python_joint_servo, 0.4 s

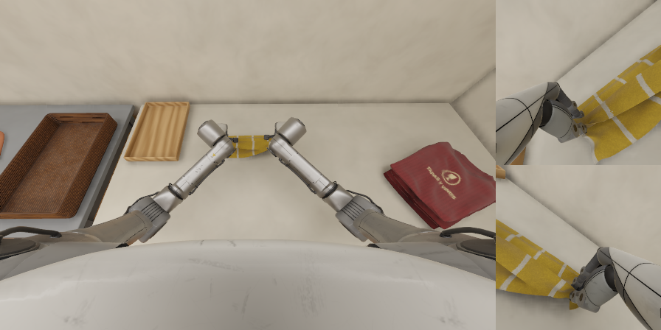R joints 21 18 -38 95 0 -72 48, 638 -140 59, 1 0 -100, 100 -2 1, 0, tips 16 36 134, 23 49 134, 6 52 135, -11 51 131. L joints 21 14 -37 91 -2 -70 44, 640 114 46, 1 1 -100, -100 3 -1, 0, tips 17 -40 135, 25 -52 135, 6 -52 135, -11 -51 132. Torso joints 859. Base. Head 0 60. Camera 122 0 740, 49 0 -87, 0 -100 0
right.servo_j([0.370, 0.315, -0.659, 1.650, 0.006, -1.265, 0.831])
right.gripper.move(0.000)
right.move_thumb(0.016, 0.036, 0.134)
right.move_index(0.023, 0.049, 0.134)
right.move_middle(0.006, 0.052, 0.135)
right.move_ring(-0.011, 0.051, 0.131)
left.servo_j([0.365, 0.238, -0.645, 1.585, -0.038, -1.220, 0.766])
left.gripper.move(0.000)
left.move_thumb(0.017, -0.040, 0.135)
left.move_index(0.025, -0.052, 0.135)
left.move_middle(0.006, -0.052, 0.135)
left.move_ring(-0.011, -0.051, 0.132)
torso.move(0.859)
base.move(0.000, 0.000, 0.000)
head.move(0.001, 1.052)

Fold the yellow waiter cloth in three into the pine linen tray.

right.servo_j([0.350, 0.312, -0.666, 1.647, -0.010, -1.246, 0.837])
right.move_thumb(0.018, 0.056, 0.127)
right.move_index(0.021, 0.039, 0.130)
right.move_middle(0.006, 0.046, 0.132)
left.servo_j([0.341, 0.234, -0.653, 1.564, -0.060, -1.183, 0.775])
left.move_thumb(0.020, -0.062, 0.126)
left.move_index(0.021, -0.040, 0.130)
left.move_middle(0.006, -0.046, 0.133)
head.move(0.000, 1.052)
